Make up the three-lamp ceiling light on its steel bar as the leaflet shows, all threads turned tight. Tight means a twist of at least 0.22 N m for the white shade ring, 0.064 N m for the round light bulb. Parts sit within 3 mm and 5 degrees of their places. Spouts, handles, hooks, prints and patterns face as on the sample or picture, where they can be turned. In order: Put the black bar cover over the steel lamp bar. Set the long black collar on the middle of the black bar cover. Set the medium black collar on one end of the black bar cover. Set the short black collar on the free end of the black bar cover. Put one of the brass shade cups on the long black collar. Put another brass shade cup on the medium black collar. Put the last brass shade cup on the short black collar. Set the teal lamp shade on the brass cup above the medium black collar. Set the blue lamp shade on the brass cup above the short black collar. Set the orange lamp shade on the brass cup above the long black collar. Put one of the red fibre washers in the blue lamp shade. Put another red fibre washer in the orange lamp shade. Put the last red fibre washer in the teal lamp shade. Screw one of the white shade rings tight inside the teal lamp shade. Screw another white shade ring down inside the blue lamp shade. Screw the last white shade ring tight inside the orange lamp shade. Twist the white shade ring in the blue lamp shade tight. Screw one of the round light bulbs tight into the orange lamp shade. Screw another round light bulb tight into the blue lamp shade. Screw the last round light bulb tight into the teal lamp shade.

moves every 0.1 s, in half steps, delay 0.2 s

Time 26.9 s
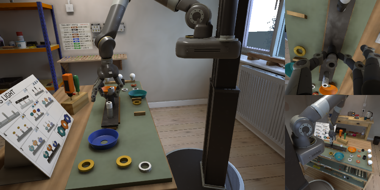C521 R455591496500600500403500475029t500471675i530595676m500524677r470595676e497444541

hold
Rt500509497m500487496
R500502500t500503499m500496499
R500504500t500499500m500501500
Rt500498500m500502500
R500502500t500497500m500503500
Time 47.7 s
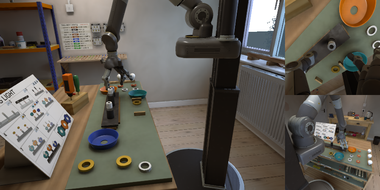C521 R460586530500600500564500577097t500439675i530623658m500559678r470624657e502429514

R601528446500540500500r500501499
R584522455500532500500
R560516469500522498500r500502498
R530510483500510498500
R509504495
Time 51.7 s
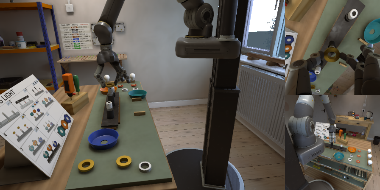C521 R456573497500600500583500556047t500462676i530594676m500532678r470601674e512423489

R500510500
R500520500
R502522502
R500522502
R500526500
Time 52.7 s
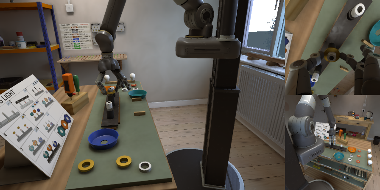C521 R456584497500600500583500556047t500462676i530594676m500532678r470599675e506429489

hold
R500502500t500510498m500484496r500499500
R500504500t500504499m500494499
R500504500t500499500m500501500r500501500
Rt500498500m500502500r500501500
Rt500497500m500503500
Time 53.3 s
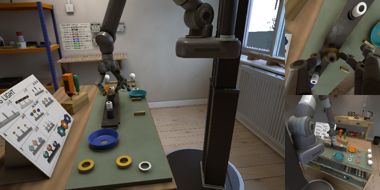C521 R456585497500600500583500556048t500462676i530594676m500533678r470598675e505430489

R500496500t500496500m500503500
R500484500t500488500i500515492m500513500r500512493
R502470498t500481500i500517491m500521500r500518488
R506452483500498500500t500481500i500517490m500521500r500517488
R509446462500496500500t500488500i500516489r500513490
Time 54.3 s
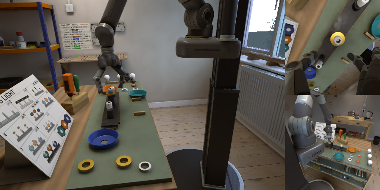C521 R460576482500600500580500560097t500439676i530622659m500559678r470623659e514425480

R527520385500486500500r500503497
R528522387500488500500
R525522385498488500500r500504497
R525520383498488500500r500504496
R525520385498488500500r500502498
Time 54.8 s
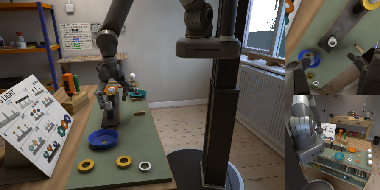C521 R467582450500600501572499570098t500438676i530625657m500560678r470622660e520431463

R527522385498486500500
R527522385500486500500
R527520385500488500500
R526520387498488500500
R526520389498488500500e518548457
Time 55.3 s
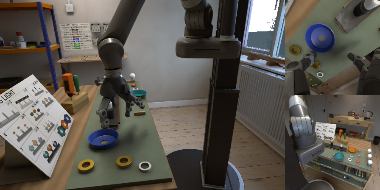C521 R475589414501600501562499579098t500438676i530625657m500560678r470625657e529444443

R525520393498488502500e516548461
R519516412498490502500e515542467
R515510439498494500500e511532478
R506504471498496500500
hold
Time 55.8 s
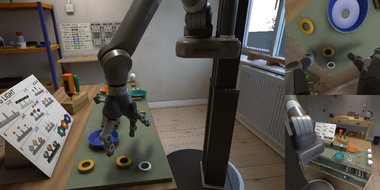C521 R481594387500600501554499584098t500438676i530625657m500560678r470625657e533454434

hold
R500500502
R500502500t500504500m500496500
R500514500t500512500m500488500
R500530500m500488500
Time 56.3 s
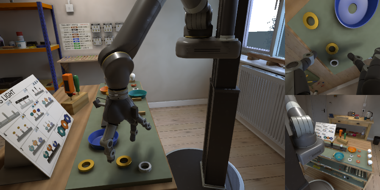C521 R482594383500600500552500585098t500438676i530625657m500560678r470625657e534457433

R500544500m500488500
R500548500t500505500m500488500
R502542500t500510500m500488500
R502532500t500511500m500488500
R500518500t500512500m500489500
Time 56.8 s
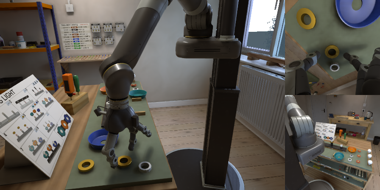C521 R482603383500600500552500585072t500449676i530625657m500544678r470625657e532463431

R500508500t500512500m500495500
Rt500502500m500499500
Rt500503499i500499501m500491498r500498502
Rt500508497i500495504m500483495r500493506
R500504502t500512496i500492507m500477493r500493506
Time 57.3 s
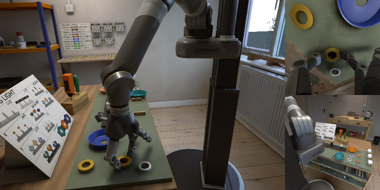C521 R482608383500600500552500585049t500462676i530625657m500534678r470625657e531467430

Ri500493506m500480494r500492506
Rt500514497i500492506m500479494r500492506
Ri500491506r500492506
Ri500493505r500492505
R500498500i500492505r500492505
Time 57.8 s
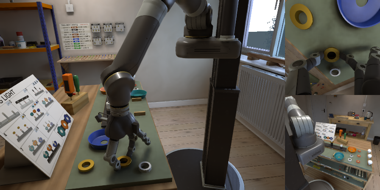C521 R482608383500600500552500585047t500461675i530616665m500531677r470615665e531467430

R500482502i500492505r500492505
R499462508r500492505
R489448538i500495503
R479444574
R470448597500502500500
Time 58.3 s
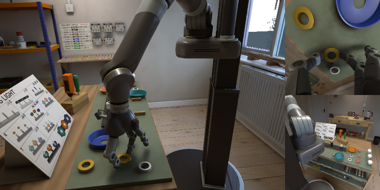C521 R482604384500600500552500585046t500462675i530604672m500531677r470603673e532463431

R468456610
R468460614502502498500
R467460616
R467460616
R469460616500502500500e474450569
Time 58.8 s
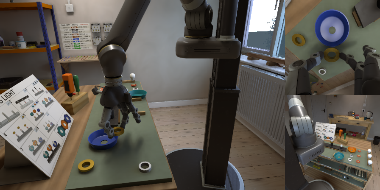C521 R474591410500600499553501585046t500462675i530601674m500531677r470600675e526444444

R467458616e476452570
R466460614e479460566
R466462612502502500500e483464563
R471468603e486472559
R479492574
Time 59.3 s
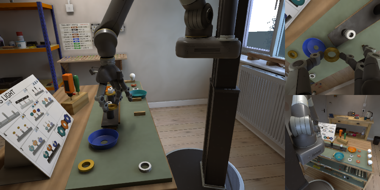C521 R465579442499600499554501584046t500462675i530601674m500531677r470600675e520430463

R488516542
R494518517
R499508504
hold
hold
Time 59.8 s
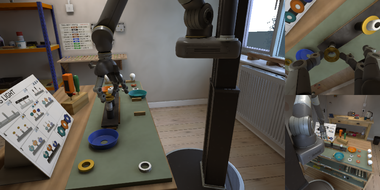C521 R460578460500600500555501584046t500462675i530601674m500531677r470600675e515428473

R500510500
R500520500
R500522500
R500520500
R500526500
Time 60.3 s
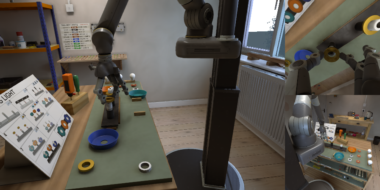C521 R460581460500600500555500584046t500462675i530601674m500531677r470600675e514429472

R500532500
R500530500
R502522500
R500510500
R500504500
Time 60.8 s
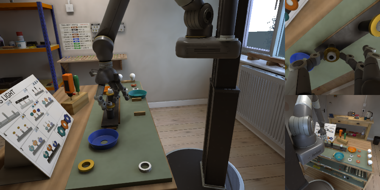C521 R460589460500600500555500584046t500462675i530601674m500531677r470600675e510435470

hold
hold
R500500500t500510498m500484496
R500502500t500503499m500495499
R500504500t500499500m500501500
Rt500498500m500502500
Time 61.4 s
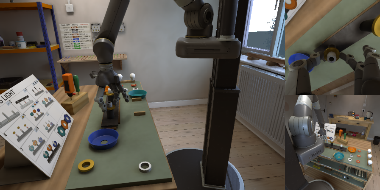C521 R460590460500600500555500584047t500462675i530601674m500531677r470600675e509436470

Rt500497500m500503500
R500496502t500496500m500503500
R500480502t500488500i500512493m500514500r500512492
R500460498t500480500i500514491m500521500r500515491
R500434488500496500500t500481500i500512492m500522500r500516490
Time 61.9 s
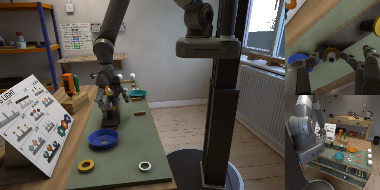C521 R460590460500600500555500584054t500458675i530601674m500535678r470600675e509436470

R497418468500486498500t500488500r500513490
R492448430500468498500i500513489r500507494
R486494393502452500500i500512490
R483526373502446500500r500505496
R483536369500444500500i500505496e477560455
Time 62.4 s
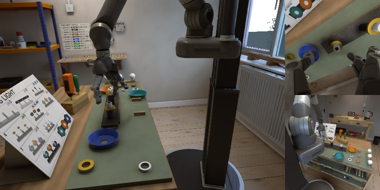C521 R459575452500600499544501590097t500439676i530615665m500559678r470617663e517428470

R485536375498444500500i500504496r500505496
R484536377498444500500i500502498r500505496
R483538373498444500500
R485538375498446502500
R486536381498448502500
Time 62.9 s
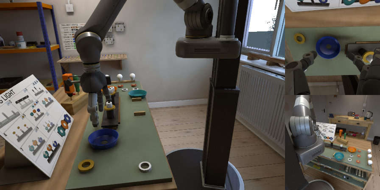C521 R454583417501600501492499600098t500438676i530624657m500560678r470622659e512445456

R485532389498450500500
R488528405498458500500
R489524427496468503500
R494512456496480503500
R498504486
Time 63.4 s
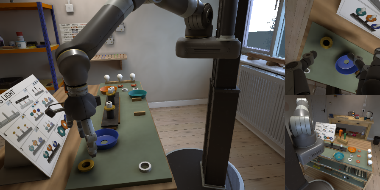C521 R451593383500600501444499583098t500438676i530625657m500560678r470625657e510475443

R498500500498500500500
hold
R500500500t500503500m500497500
R500512498t500511500m500489500
R500526498t500512500m500487500
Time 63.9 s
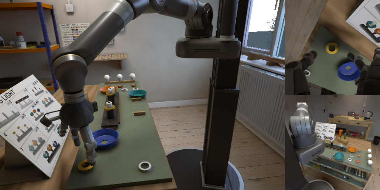C521 R450594380500600500439500579098t500438676i530625657m500560678r470625657e510477443

R498540500m500488500
R498548500t500506500m500488500
R500544500t500511500m500488500
R500534500t500511500m500488500
R500522500t500512500m500489500
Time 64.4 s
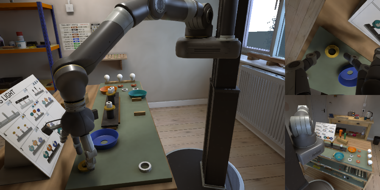C521 R450603380500600500439500579072t500449676i530625657m500545678r470625657e509485442

R500510500t500512500m500495500
R500504502t500506500m500496500
Rt500502499i500498501m500493498r500498501
R500504502t500506498i500493506m500484496r500494505
Rt500512497i500493506m500478494r500493506
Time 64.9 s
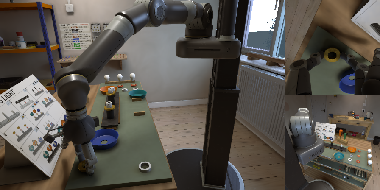C521 R450608379500600500439500579049t500462676i530624657m500534678r470625657e509489442

Ri500492506r500492506
Rt500514497i500492506m500479494r500492506
Ri500492506r500492506
Ri500492505r500492505
Ri500492505r500492505
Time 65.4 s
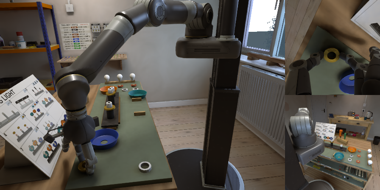C521 R450608379500600500439500579047t500461676i530613666m500531677r470614665e509489442

R500486502i500492505r500492505
R501464504i500492505r500492505
R501432520i500492504r500492504
R501414546
R500424579r500496502
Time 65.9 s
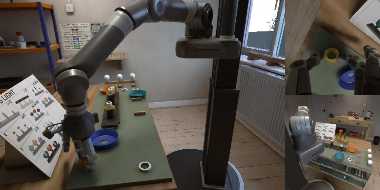C521 R450600381500600500439500579047t500461676i530600674m500531677r470600674e509480443

R502452609i500497501r500497501
R502468623e485406565
R503472627502502498500
R503472629
R501474629
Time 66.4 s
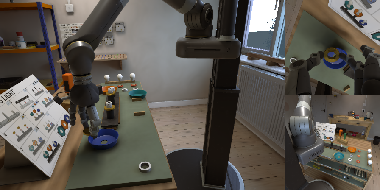C521 R450586410500600499440500580047t500461676i530595676m500531677r470595676e507451458

R501474627
R501474629502502500500
R501472629
R503472627
R503474629
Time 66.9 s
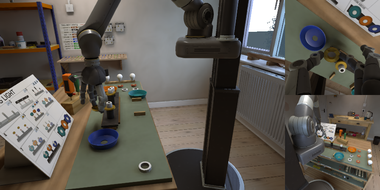C521 R450580442499600500440500580047t500461676i530595676m500531677r470595676e506437473

R501474629
R501474627500502498500
R501474627
R501474627e511474575
R501474627e513478573
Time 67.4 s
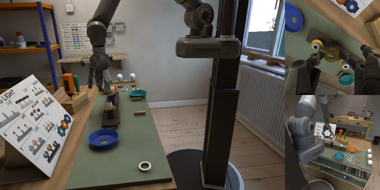C521 R451573478499600499441500581047t500461676i530595676m500531677r470595676e508426494

R503474627502502500500e516480566
R503474627
R501480627
R501492627
R501530605
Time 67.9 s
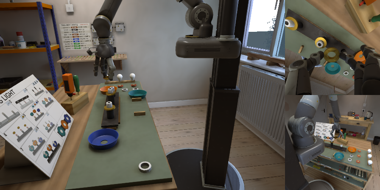C521 R451565517499600500442500581047t500461676i530595676m500531677r470595676e513419517

R500576571
R499588536502502498500
R500572512
R502542500
hold
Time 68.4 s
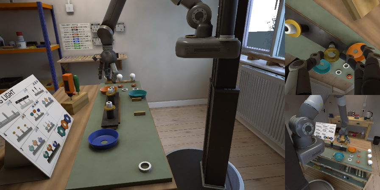C521 R451580535501600500442501582047t500461676i530595676m500531677r470595676e506427527

R500500498500500502500
hold
hold
R500508500
R500518500
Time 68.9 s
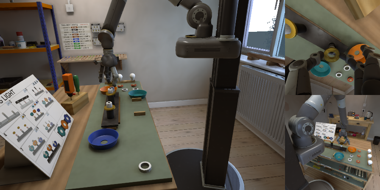C521 R451583534500600500442500582047t500461676i530595676m500531677r470595676e503430527

R500522500
R498520500
R500524500
R500532500
R500530500
